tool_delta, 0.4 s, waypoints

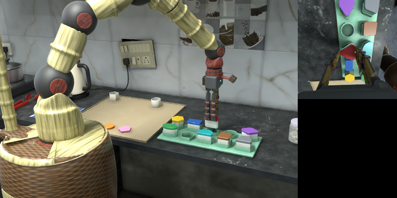R 249 604 1396, -1 100 0, -47 -1 -88, 55. Camera 709, -2 35 94, 100 5 0

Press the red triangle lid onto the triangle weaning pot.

R501500509500500500490
